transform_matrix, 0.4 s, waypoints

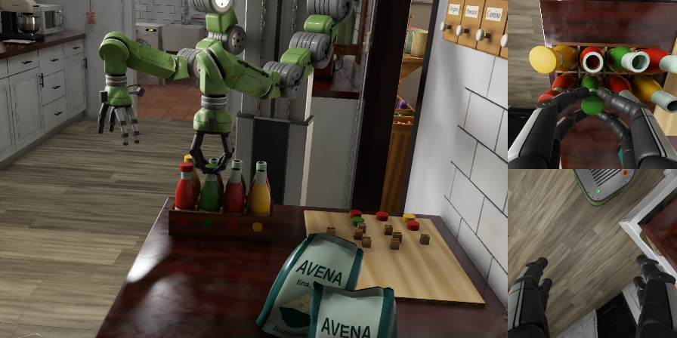R 418 -351 164, 0 0 -100, 49 87 0, 126, tips 18 -74 147, 18 74 147, -18 74 147, -18 -74 147. L 611 28 180, 0 0 -100, -25 97 0, 10, tips 18 13 147, 18 -12 146, -18 -14 146, -18 13 147. Base. Camera 1736 460 604, -91 -26 -33, -30 95 6
right matrix: -0.871 0.491 0.001 0.418 0.491 0.871 0.000 -0.351 -0.001 0.000 -1.000 0.164; gripper: 0.126; thumb: 0.018 -0.074 0.147; index: 0.018 0.074 0.147; middle: -0.018 0.074 0.147; ring: -0.018 -0.074 0.147
left matrix: -0.967 -0.254 0.003 0.611 -0.254 0.967 -0.001 0.028 -0.003 -0.002 -1.000 0.180; gripper: 0.010; thumb: 0.018 0.013 0.147; index: 0.018 -0.012 0.146; middle: -0.018 -0.014 0.146; ring: -0.018 0.013 0.147
base: 0.000 0.000 0.000

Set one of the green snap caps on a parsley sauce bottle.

right matrix: -0.871 0.491 0.001 0.419 0.491 0.871 0.000 -0.351 -0.001 0.000 -1.000 0.163
left matrix: -0.967 -0.254 0.002 0.611 -0.254 0.967 0.000 0.028 -0.002 -0.001 -1.000 0.176; gripper: 0.012; thumb: 0.019 0.015 0.147; index: 0.018 -0.013 0.146; middle: -0.018 -0.015 0.146; ring: -0.018 0.015 0.147
